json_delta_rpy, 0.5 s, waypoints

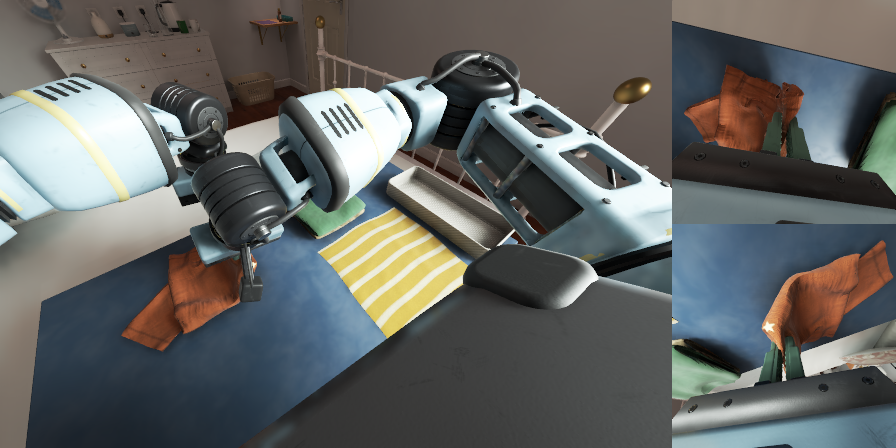R 494 -12 892, 45 17 -88, -7 99 15, 6. L 598 -2 888, 3 17 -99, 9 -98 -16, 8. Base. Head -31 49. Camera 205 -41 1231, 56 -34 -75, -52 -85 0

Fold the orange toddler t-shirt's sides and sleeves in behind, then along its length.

{"right": {"position": {"x": 3.0, "y": -32.2, "z": -39.0}, "rotation": {"roll": -3.2, "pitch": -0.2, "yaw": -0.4}, "grip": 0.04}, "left": {"position": {"x": 2.8, "y": -30.6, "z": -39.0}, "rotation": {"roll": -3.3, "pitch": -0.4, "yaw": 0.0}, "grip": 0.06}, "base": {"forward": 0.0, "left": -0.2, "turn_left": 0.0}, "head": {"pan": 0.1, "tilt": 0.0}}
